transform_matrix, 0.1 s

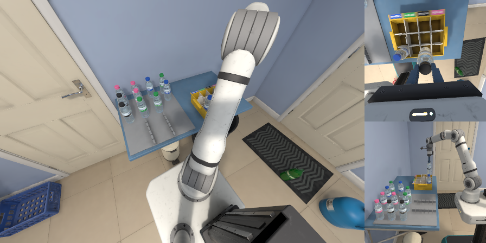R 398 -462 292, 2 0 -100, -6 -100 0, 30. Base. Camera -13 112 692, 52 -30 -80, -50 -86 0
matrix: 0.998 -0.062 0.019 0.398 -0.062 -0.998 -0.002 -0.462 0.019 0.001 -1.000 0.292; gripper: 0.030
base: 0.000 0.000 0.000

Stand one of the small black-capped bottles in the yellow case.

matrix: 0.998 -0.062 0.017 0.395 -0.062 -0.998 -0.005 -0.468 0.017 0.004 -1.000 0.279; gripper: 0.018
